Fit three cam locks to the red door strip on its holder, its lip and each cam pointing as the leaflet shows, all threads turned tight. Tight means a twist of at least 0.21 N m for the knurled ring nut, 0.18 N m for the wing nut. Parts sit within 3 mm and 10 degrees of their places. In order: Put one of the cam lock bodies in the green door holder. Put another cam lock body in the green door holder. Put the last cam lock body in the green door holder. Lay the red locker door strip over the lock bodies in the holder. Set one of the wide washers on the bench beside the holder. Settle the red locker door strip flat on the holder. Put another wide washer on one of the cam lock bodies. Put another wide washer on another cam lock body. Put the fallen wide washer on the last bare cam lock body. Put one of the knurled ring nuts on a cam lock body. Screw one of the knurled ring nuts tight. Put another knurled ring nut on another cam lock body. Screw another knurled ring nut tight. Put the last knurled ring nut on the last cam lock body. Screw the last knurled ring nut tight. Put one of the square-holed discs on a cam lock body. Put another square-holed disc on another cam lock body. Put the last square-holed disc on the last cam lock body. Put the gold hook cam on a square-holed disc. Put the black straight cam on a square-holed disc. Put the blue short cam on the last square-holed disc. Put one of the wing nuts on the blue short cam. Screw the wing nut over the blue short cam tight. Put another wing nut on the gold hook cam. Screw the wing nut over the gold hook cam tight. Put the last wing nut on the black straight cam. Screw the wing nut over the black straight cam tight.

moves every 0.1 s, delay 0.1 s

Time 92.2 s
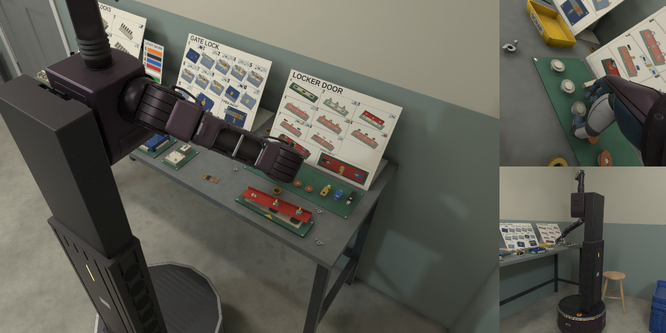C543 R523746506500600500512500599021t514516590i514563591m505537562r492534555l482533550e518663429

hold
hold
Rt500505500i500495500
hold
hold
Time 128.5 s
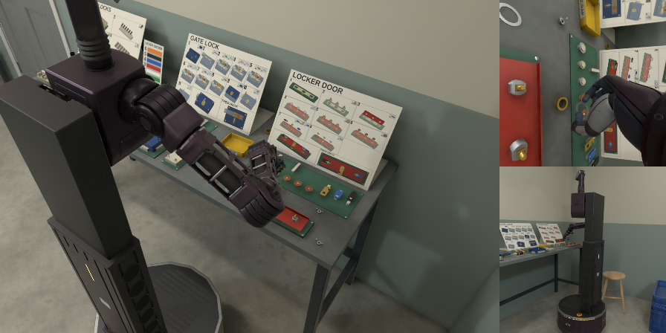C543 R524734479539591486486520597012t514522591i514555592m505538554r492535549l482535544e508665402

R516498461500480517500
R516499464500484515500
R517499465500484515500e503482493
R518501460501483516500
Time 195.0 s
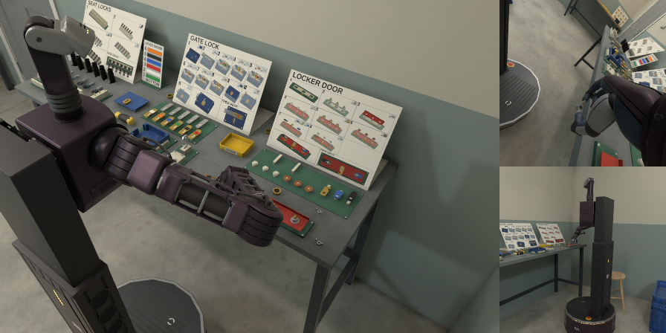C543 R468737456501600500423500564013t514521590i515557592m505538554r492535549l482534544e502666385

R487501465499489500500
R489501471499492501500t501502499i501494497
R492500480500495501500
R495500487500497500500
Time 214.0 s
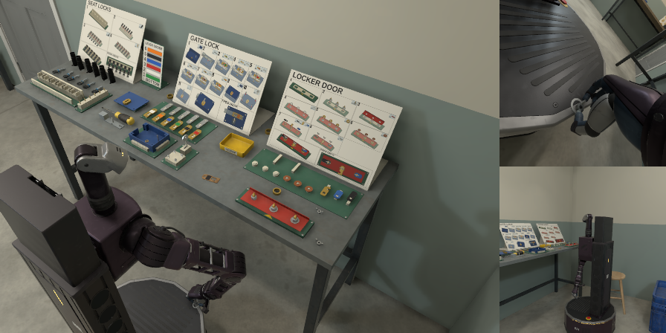C543 R445887457500600500410500545014t514521591i515557592m505538554r492535549l482534544e484781433

R505500504
R505500504
R505500503
R505500503
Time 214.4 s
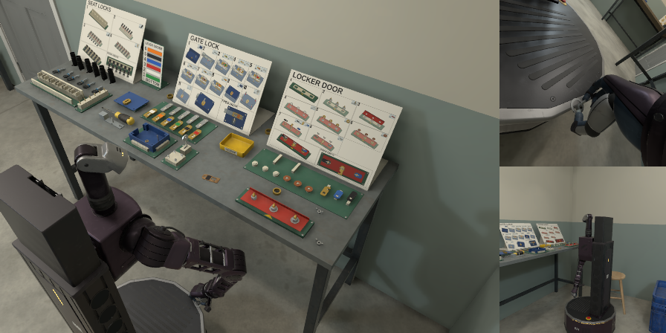C543 R447887458500600500410500545014t514521591i515557592m505538554r492535549l482534544e485781435

R505500503
R505500503
R504500503
hold
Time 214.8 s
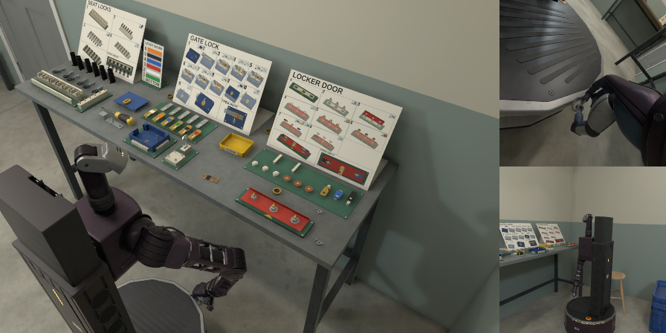C543 R449887459500600500411500545014t514521591i515557592m505538554r492535549l482534544e484780436

R501500502
R501500501
hold
hold
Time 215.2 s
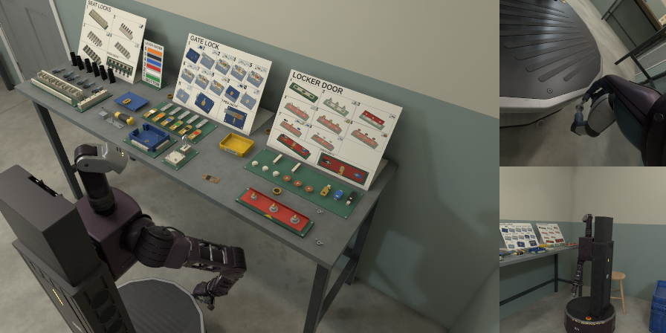C543 R449887460500600500410500545014t514521591i515557592m505538554r492535549l482534544e484780436

hold
hold
hold
hold
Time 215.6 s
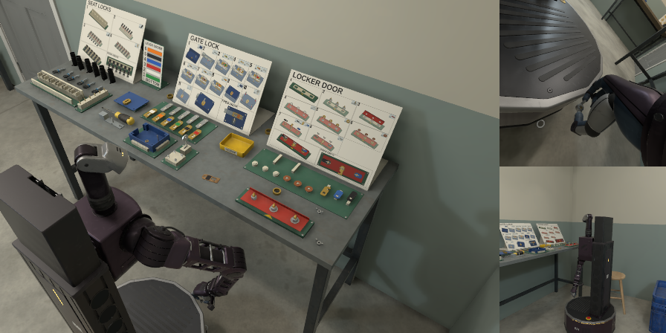C543 R449887459500600500410500545014t514521591i515557592m505538554r492535549l482534544e484780436

R501495499
R502488499
R503477498500501500500
R505468496
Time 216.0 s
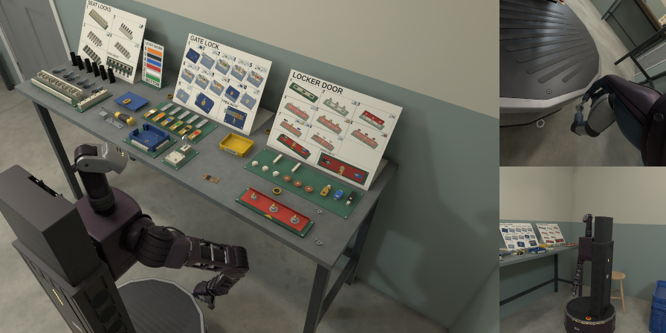C543 R450883459500600500411500545014t514521591i515557592m505538554r492535549l482534544e488777435

R507457493500503501500
R509449490500505501500
R510446488500507500500
R511445487500507500500
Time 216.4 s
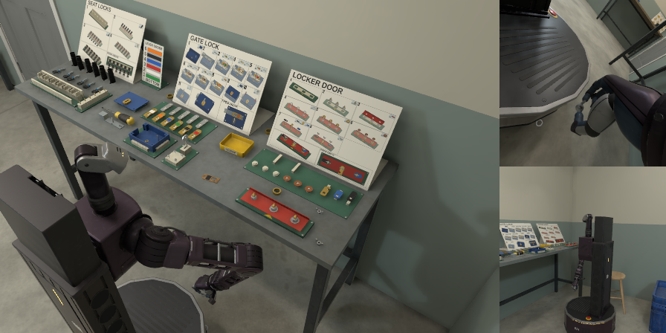C543 R454864455500600500414500550013t514521591i515557592m505538554r492535549l482534544e501762425

R511445486500507501500
R511447485499508501500t500502499i501494497
R509456487499507500500
R507464489499505500500
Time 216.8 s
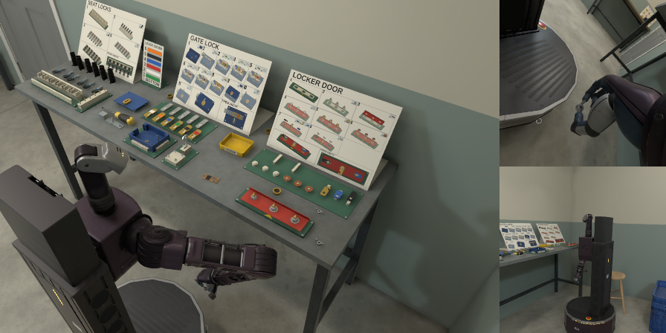C543 R458843450500600501419500559014t514521591i515556591m505538554r492535549l482534544e508746412

R506469491499504500500
R507468491499505500500
R508463490500505500500
R507461489500504501500
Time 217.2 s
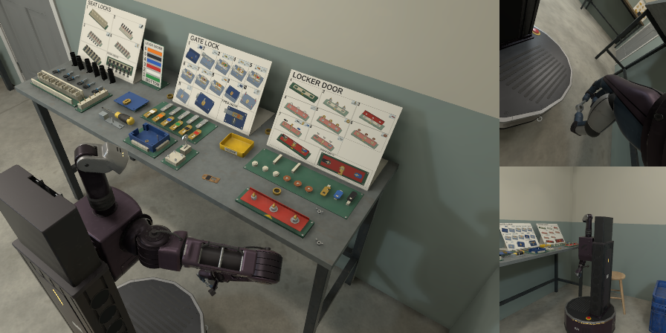C543 R461829446501600500423501564014t514521591i515556591m505538554r492535549l482534544e508736399

R505466490500503501500
R503474493e488493462
R502483496e490499474
R501491498500501500500
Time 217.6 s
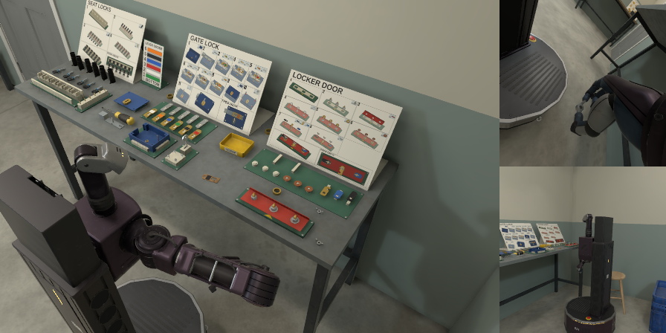C543 R463818443500600500425500566014t514521591i515556591m505538554r492535549l482534544e504732383

hold
R500499500
R499500500499500500500
R499500500
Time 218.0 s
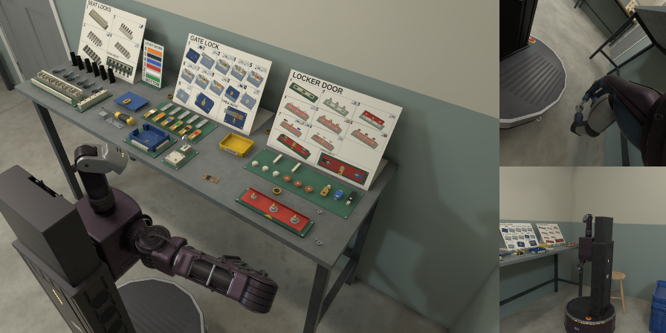C543 R463817442500600500426500567014t514521591i515556591m505538554r492535549l482534544e503732382

hold
hold
R500498501
R500494501e500495500
R499490500e500490500
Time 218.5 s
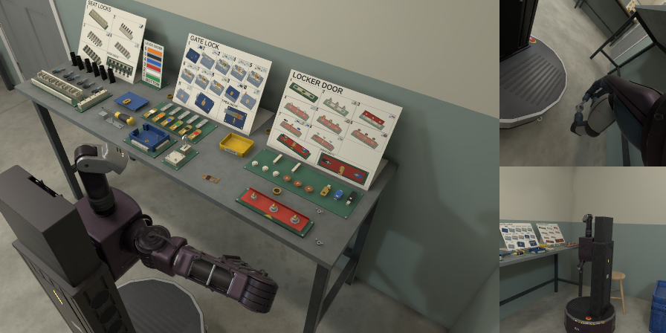C543 R463817442500600500425500567014t514521591i515556591m505538554r492535549l482534544e503731382

R499486500e500485500
R499483500e500482500
R499479501e500479499
R499476501e499478497
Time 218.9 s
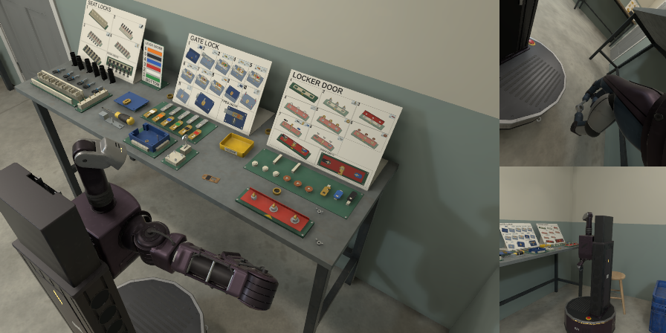C543 R463811442500600500426500567014t514521591i515556591m505538554r492535549l482534544e503725382

R500471501e497476494
R500472500e498475496
R499474500e500475499
R499479500e500478501
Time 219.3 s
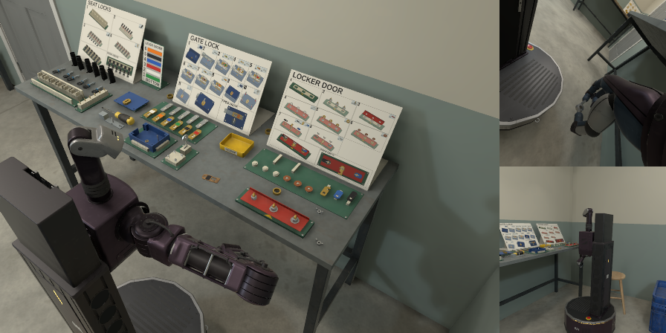C543 R463800442500600500426500567014t514521591i515556591m505538554r492535549l482534544e502715380

R499479501i500495499e500479500
R499478501e500478500
R499477500e500476500
R500476501e500475500
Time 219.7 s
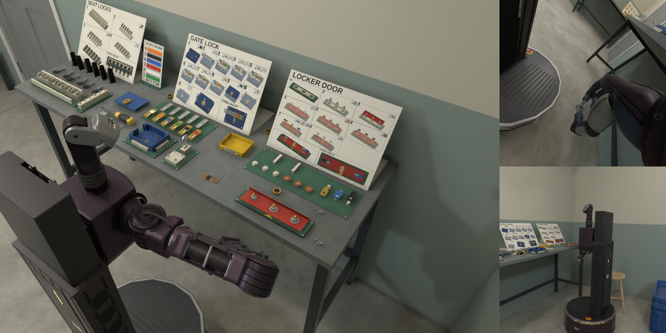C543 R463791442500600500426500567014t514521591i514556592m505538554r492535549l482534544e503706380

R499476501e500475500
R499475501e500475500
R499475500e500475499
R499476500e500476499
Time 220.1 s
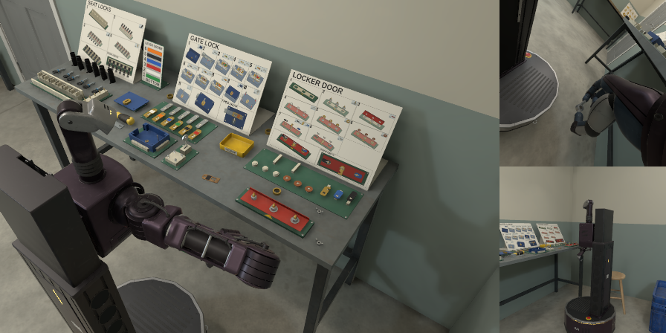C543 R463781442500600500425500567014t514521591i514556592m505538554r492535549l482534544e503696380

R499478500e500478499
R499481501e500481500
R499481501e500481499
R499480501e499480499
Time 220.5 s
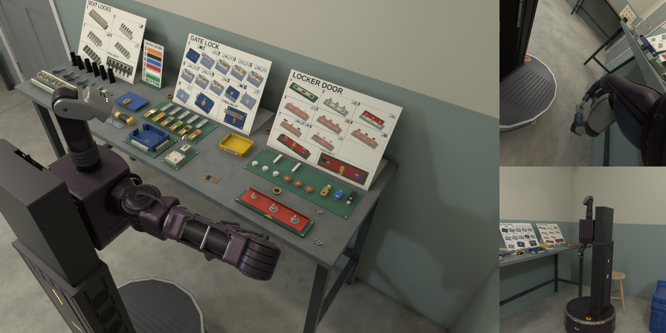C543 R463773442500600500426500567014t514521591i514556592m505538554r492535549l482534544e503688380

R499478500e499478499
R499477500e500476500
R499476501e500475501
R499475501e500475500
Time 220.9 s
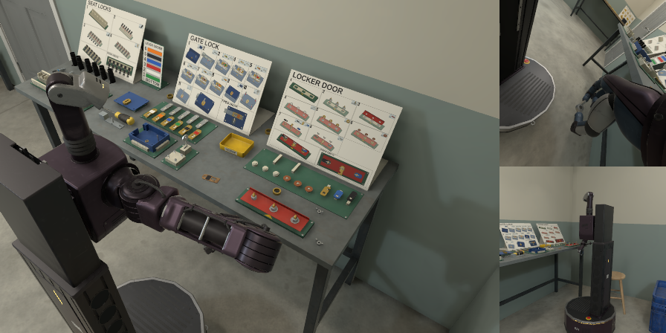C543 R463764442500600500426500567014t514521591i514556592m505538554r492535549l482534544e503679380

R499474501e500475499
R499477500e500476500
R499478501e500478500
R499479501e500478499
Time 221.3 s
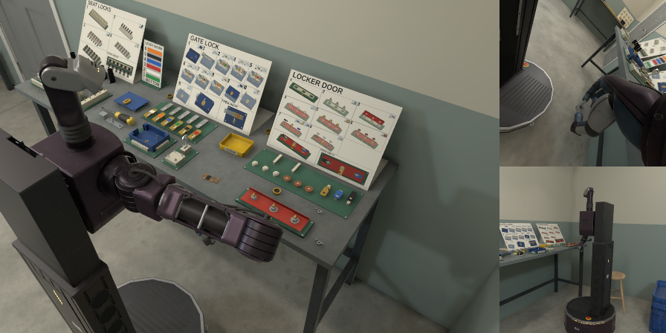C543 R463754442500600500426500567014t514521591i514556592m505538554r492535549l482534544e503669381

R499477501e500477499
R499477500e500476499
R499477501e500476500
R499479501e501477501
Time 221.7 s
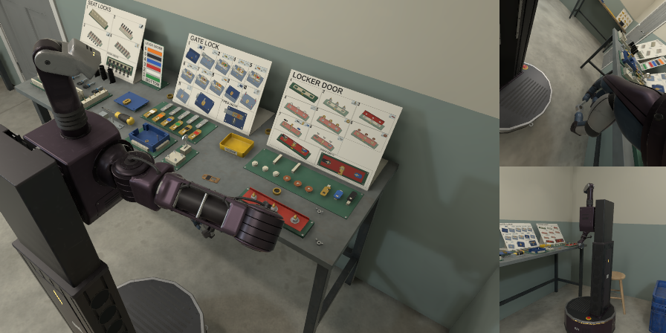C543 R463745442500600500425500567014t514521591i514556592m505538554r492535549l482534544e503660381

R499482501e501478503
R500485501e502481503
R499489500e501486502
R499493501e500493501
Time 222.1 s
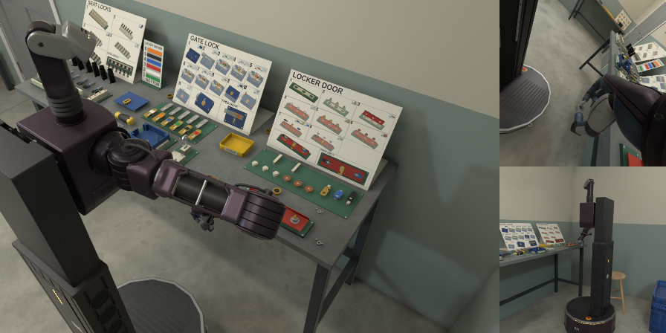C543 R463739442500600500426500567014t514521591i514556592m505538554r492535549l482534544e503653382

hold
hold
hold
R500496503
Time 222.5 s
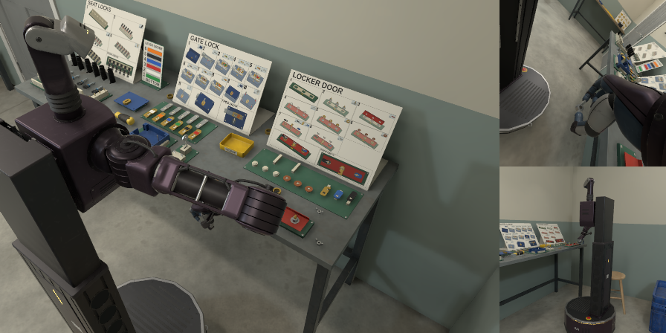C543 R463737442500600500426500567014t514521591i514556592m505538554r492535549l482534544e503652382

R501493506
R504492517500503500500e502501506
R508494530500506500500e506504514
R513497543500510500500e509508525
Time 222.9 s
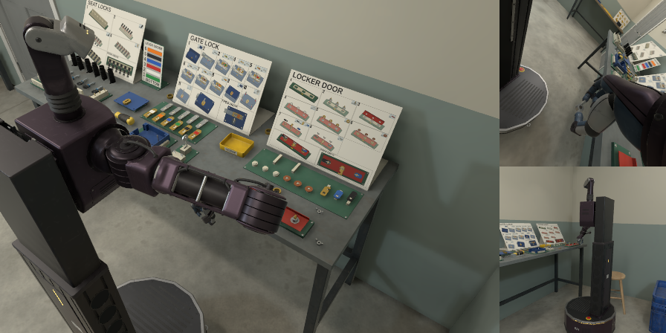C543 R466735450500600500429500571014t514521591i514556592m505538554r492535549l482534544e505653385

R516499550500513500500e509511530
R517500555500515500500e509511534
R517499555501517500500
R517499556501518499500
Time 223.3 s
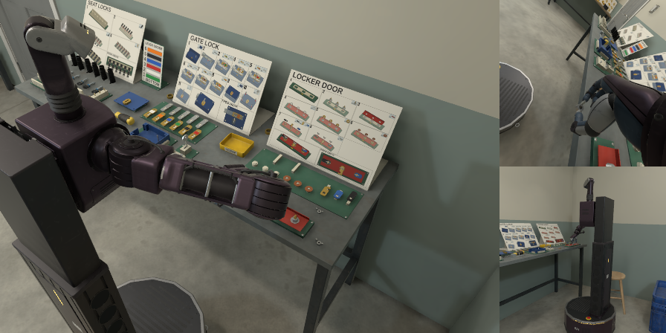C543 R472735469499600499443500582014t514521591i514556592m505538554r492535549l482534544e508657399

R517499555501519499500
R517500555501519499500
R518499555501519499500
R518499556500518499500
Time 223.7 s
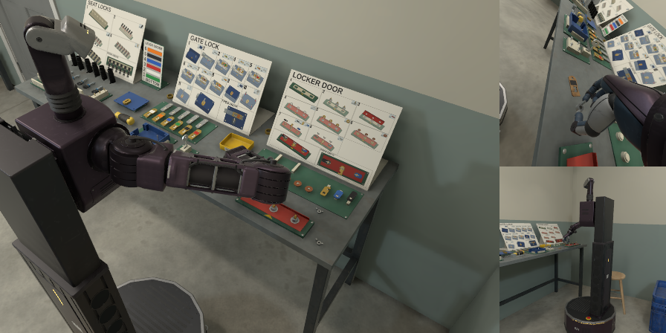C543 R480735491499600500466500594014t514521591i514556592m505538554r492535549l482534544e509662414

R518500555500517499500
R516506549501514499500e493509538
R513513540501512499500
R509520525501509499500
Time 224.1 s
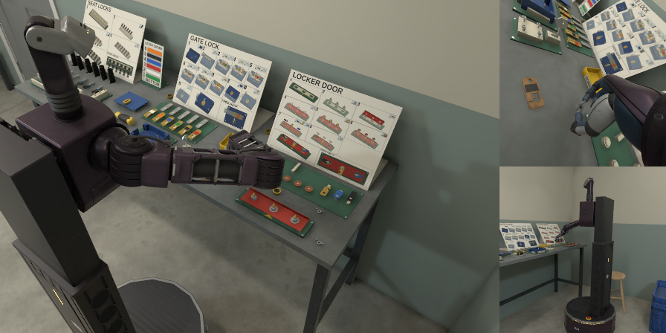C543 R486737511499600500485500599014t514521591i514556592m505538554r492535549l482534544e507666429

R504523511500506499500
R501520502
R500513500
R500506500
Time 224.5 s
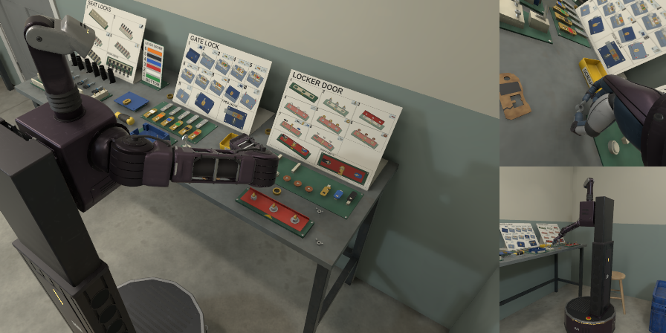C543 R488745514500600500491500600014t514521591i514556592m505538554r492535549l482534544e504671433

R499503499
R499502499
R499503500
R499504500
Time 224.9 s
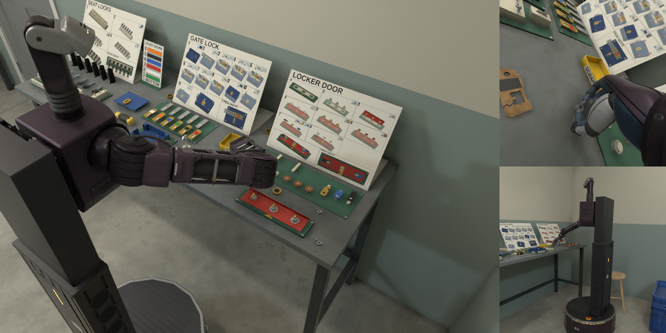C543 R488746513500600500491500600014t514521591i514556592m505538554r492535549l482534544e504672433

R498504500
R499504500
R499503500
hold
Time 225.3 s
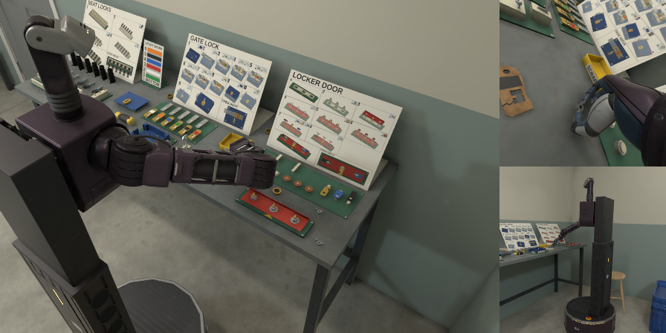C543 R488748513500600500491500600014t514521591i514556592m505538554r492535549l482534544e503673433

R499501500
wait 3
Rt500501500i501497499
Rt500500501i500499500
Rt500498500i500502500
Rt499495501i499504500
Rt499494500i499507500m500499502r500500502l500500501
Rt499496499m500499505r500499504l500499503
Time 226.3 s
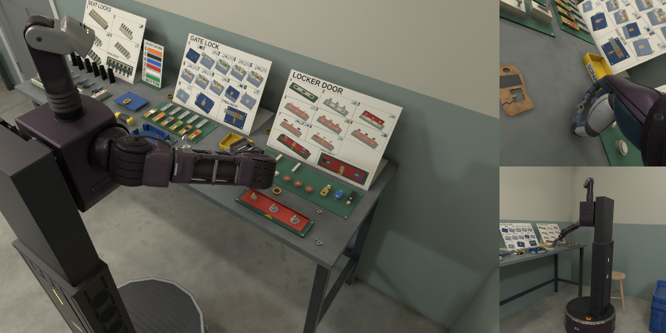C543 R488749513500600500491500600019t514517592i514560592m505538554r492535549l482534544e503673433

Rt500499499i500503500m500500505
Rm500500505r500500503l500500503
Rm500500504r500500502l500500502
hold
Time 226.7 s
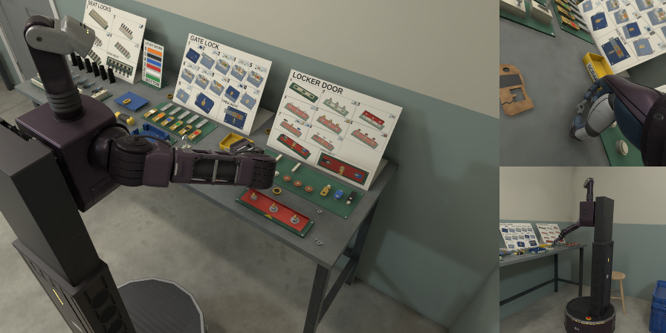C543 R488749513500600500490500600023t513515591i514564592m505537560r492534553l482534548e503673433

R499498500r500500502l500500501
R499497500
R499495500r500500501
R499492499r500499501l501499501
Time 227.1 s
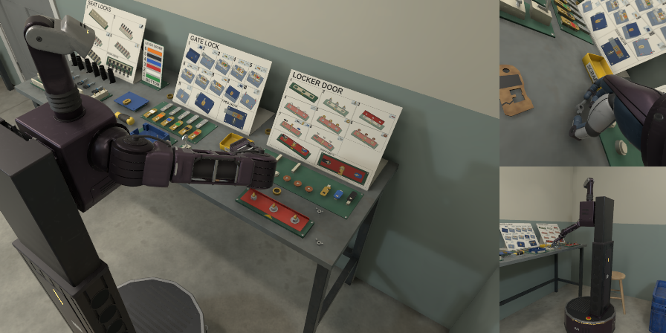C543 R488748514500600500490500600023t514515591i514564592m505537562r492534555l482534549e504672433

R499490499
R499490500
R498492501
R499494500
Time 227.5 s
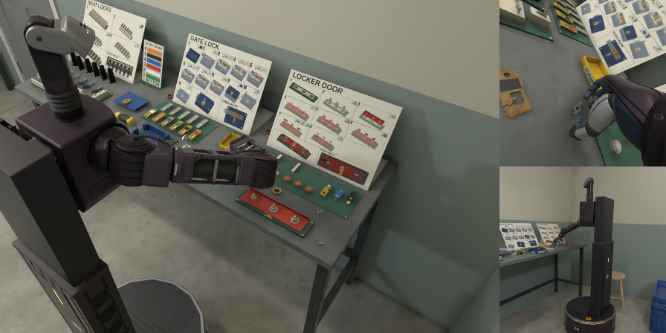C543 R488745513500600500490500600023t514515591i514564592m505537562r492534556l482533550e504671432

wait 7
R498499500
hold
R498499500
hold
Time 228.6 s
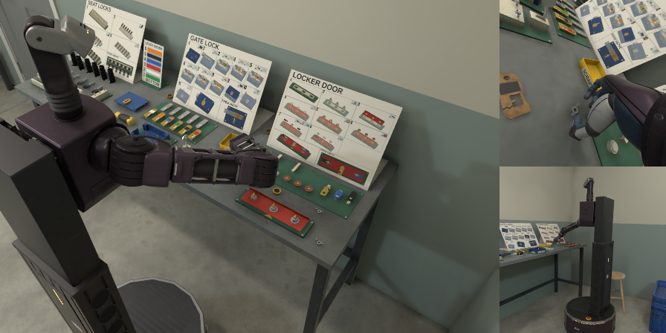C543 R487743513500600500490500600023t514515591i514564592m505537562r492534556l482533550e505670432

hold
R498494498t500501500i500499500
R497487495
R496478486501497500500
R493474475500492500500e511478476
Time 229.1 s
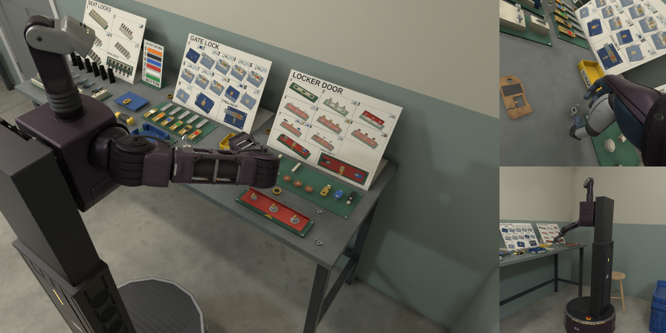C543 R487739511500600500489500599021t514516591i514563592m505537562r492534556l482533550e506668429

R489480458500486500500e511477466
R485491444500480500500
R483498436500475500500
R483500433499472500500
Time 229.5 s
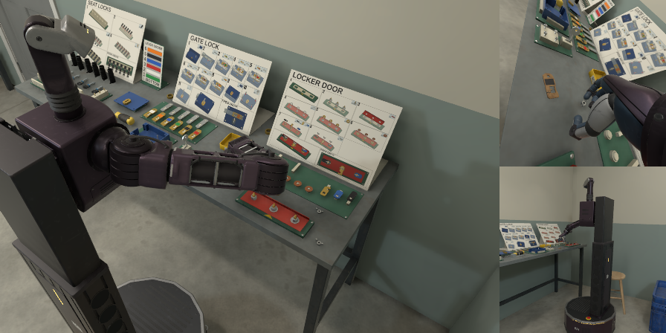C543 R482734491501600501465499594021t514516591i514563592m505537562r492534556l482533550e509660413

R483500433499471501500
R482500434499472501500
R483500438500474501500
R484500443500477501500
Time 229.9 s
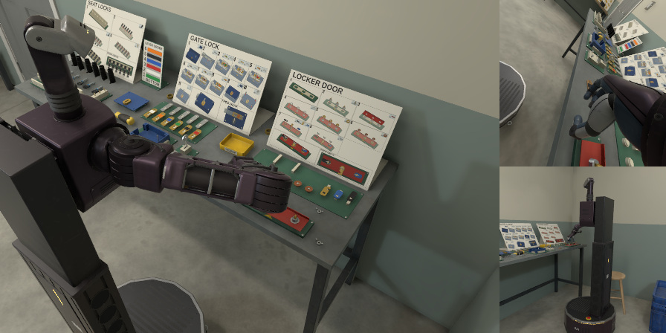C543 R475734465500600501433499574021t514516591i514563592m505537562r492534556l482533550e508656395

R487500453499483501500
R490500464499488500500
R493501475499493500500
R495501485499496500500
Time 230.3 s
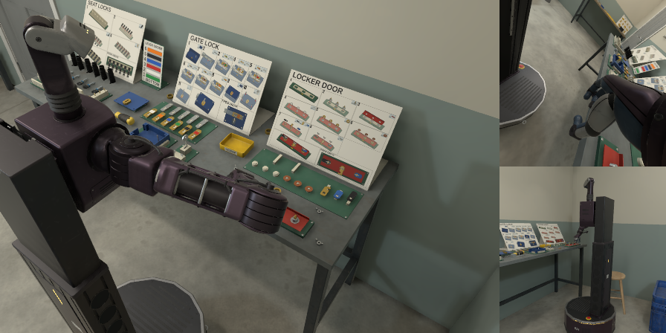C543 R471734450500600501421499561021t514516591i514563592m505537562r492534556l482533550e504654384

R497500493
hold
R499500500
hold
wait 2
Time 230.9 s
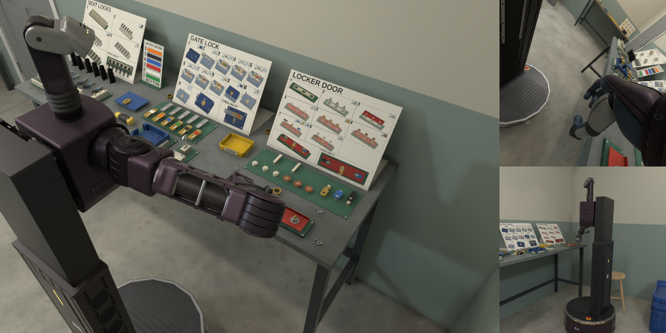C543 R471734448500600500420500560021t514516591i514563592m505537562r492534556l482533550e503654382

B500501500
B496508500
B489522500
B483536500
B479543500
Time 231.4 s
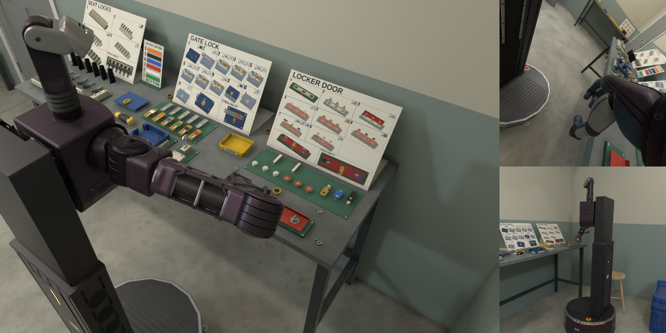C543 R465734449499600500420499560021t514516591i514563592m505537562r492534556l482533550e494654384

B478545500
B481539500
B487527500
B494512500
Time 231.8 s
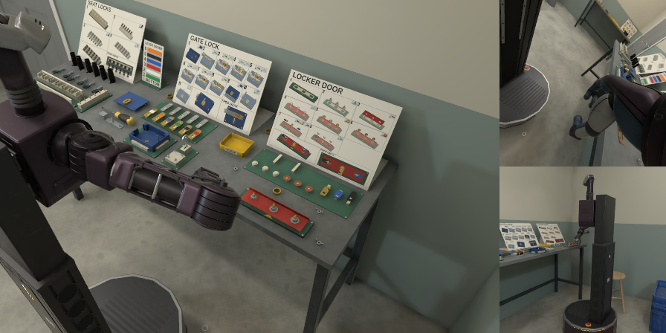C543 R443734453500600500420500560021t514516591i514563592m505537562r492534556l482533550e476654387

hold
hold
hold
hold
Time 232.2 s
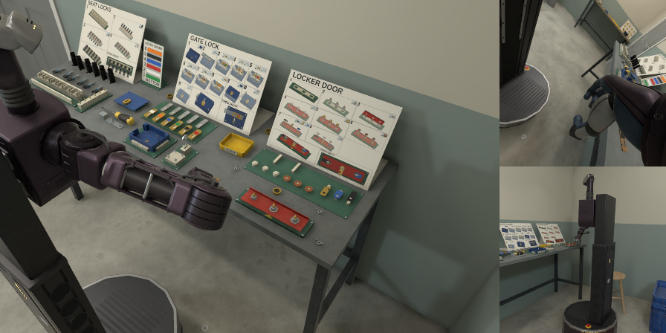C543 R444734453499600500420499560021t514516591i514563592m505537562r492534556l482533550e476654387

hold
hold
hold
hold
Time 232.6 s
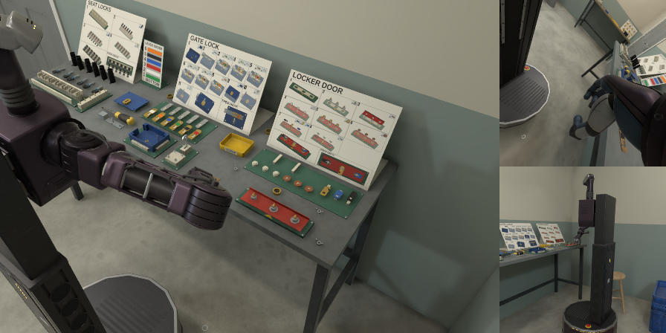C543 R443734453500600500420500560021t514516591i514563592m505537562r492534556l482533550e476654388

R499501501
R499504501e500505500
R499508500e499509498
R499512500e499513498
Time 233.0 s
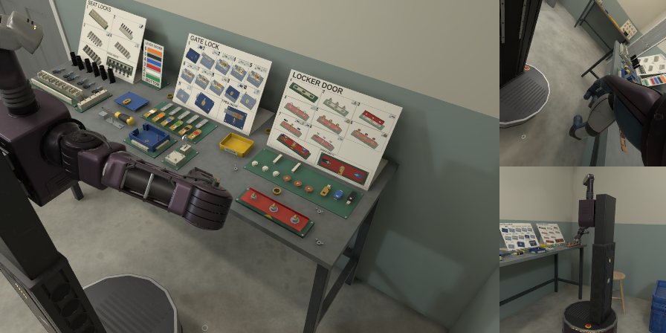C543 R443735453500600500420500560021t514516591i514563592m505537562r492534556l482533550e476656388

R499515500e500515499
R499518501e500518500
R499521501e500521500
R499525500e500523501
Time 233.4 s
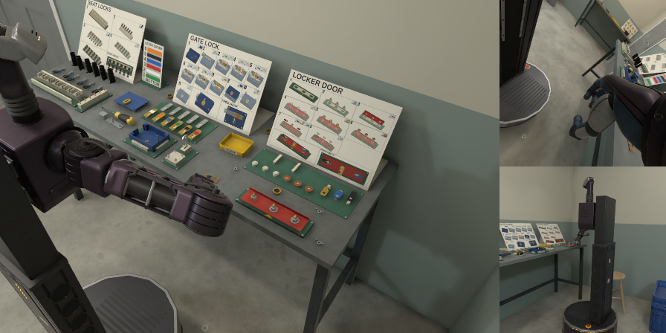C543 R443742453500600500420500560021t514516591i514563592m505537562r492534556l482533550e476663388

R499528501e501525502
R499527501e500525501
R499523501e500522500
R499518500e500519499
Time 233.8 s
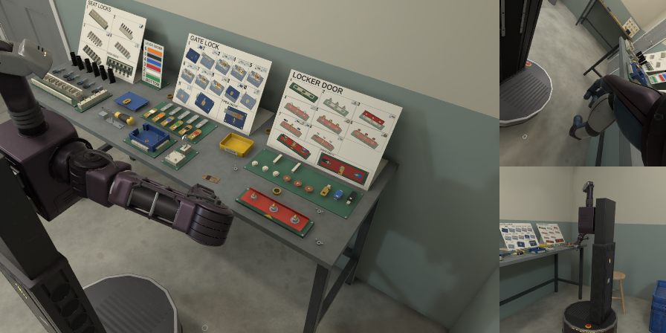C543 R443753453500600500420500560021t514516591i514563592m505537562r492534556l482533550e476673388

R499520501e500520499
R499522500e500522499
R500523500e500523499
R500522501e500523499
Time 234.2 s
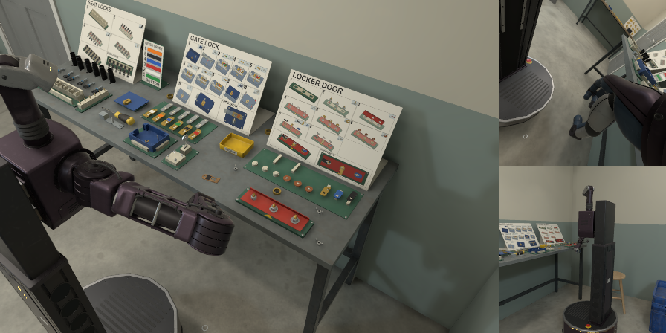C543 R443761453500600500420500560021t514516591i514563592m505537562r492534556l482533550e476681388

R499525501e500525500
R499524501e500525500
R499524500e500524499
R499524500e499525498
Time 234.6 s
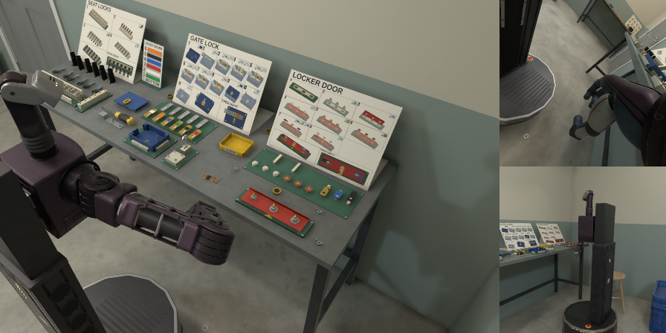C543 R443771453500600500420500560021t514516591i514563592m505537562r492534556l482533550e476691388

R499524500e500523499
R499522500e500522499
R499523501e500523500
R499523500e500523499
